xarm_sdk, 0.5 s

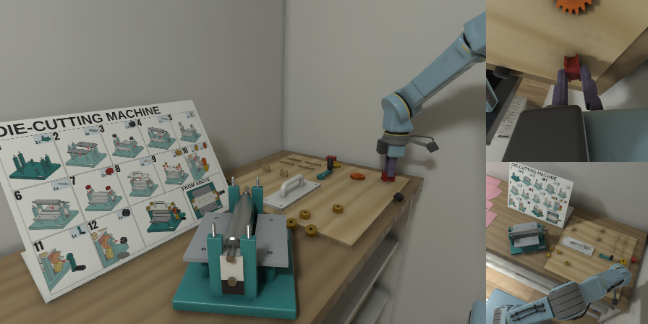R 411 -385 39, 1 0 -100, 54 -84 1, 19. Base. Camera 227 464 336, 64 -70 -32, -75 -66 -3
arm.set_servo_cartesian([411.0, -384.7, 38.9, 179.6, -0.3, 32.8])
arm.set_gripper_position(219)
base.move(0.0, 0.0, 0.0)

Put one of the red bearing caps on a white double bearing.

arm.set_servo_cartesian([433.5, -308.0, 91.9, 179.6, -0.3, 32.8])
arm.set_gripper_position(151)
base.move(0.0, 0.2, 0.0)
